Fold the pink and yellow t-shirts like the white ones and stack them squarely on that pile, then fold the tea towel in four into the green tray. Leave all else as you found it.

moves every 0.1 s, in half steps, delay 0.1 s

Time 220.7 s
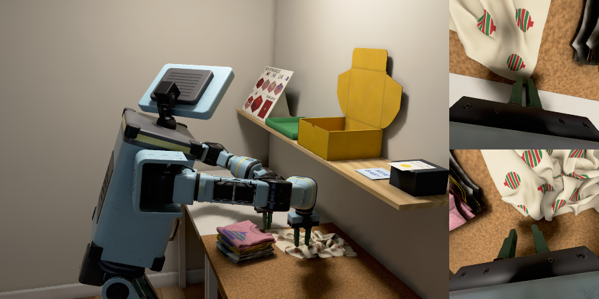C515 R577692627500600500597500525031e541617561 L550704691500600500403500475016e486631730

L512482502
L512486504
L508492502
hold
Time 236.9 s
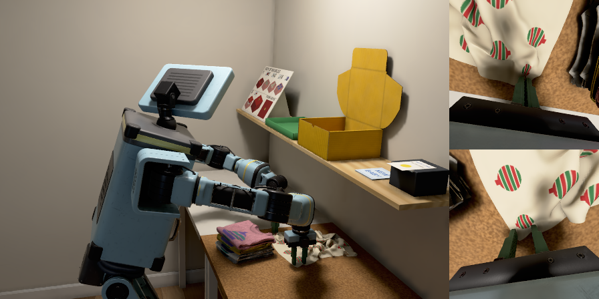C515 R574707619501600500597499525030e540624555 L558704680500600500403500475003e494632720

R500506500
hold
hold
R498506498498500502497
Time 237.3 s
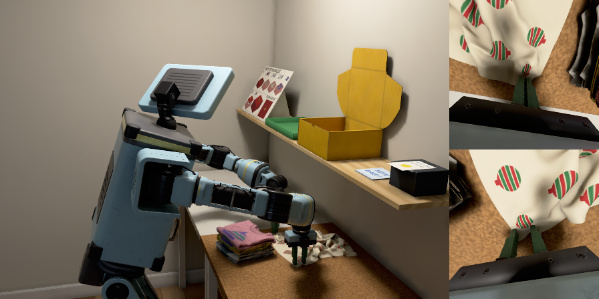C515 R574707619500600500597499525026e540624555 L558704680500600500403500475003e494632720

hold
hold
R498506500500500500495
hold
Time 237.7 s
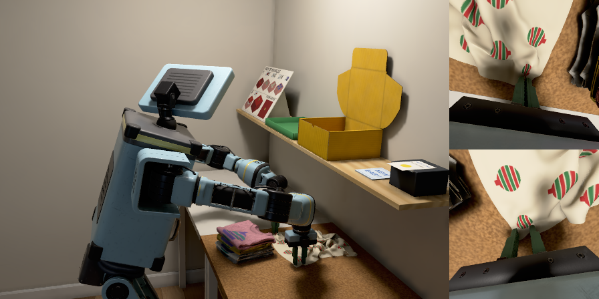C515 R574707619500600500597500525023e540624556 L558704680500600500403500475003e494632720

hold
R498506498500500502497
hold
hold
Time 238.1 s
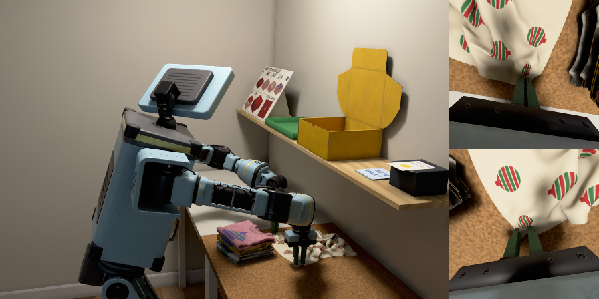C515 R574707619501600500597499525016e540624556 L558704680500600500403500475003e494632720

R498506498500502502495
hold
R498508498
R498508498500500502494
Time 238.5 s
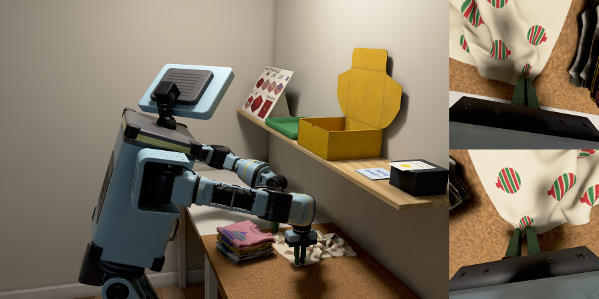C515 R575707619500600500597499525012e540624556 L558704680500600500403500475003e494632720

R498506498498500502494
R498508498
hold
hold
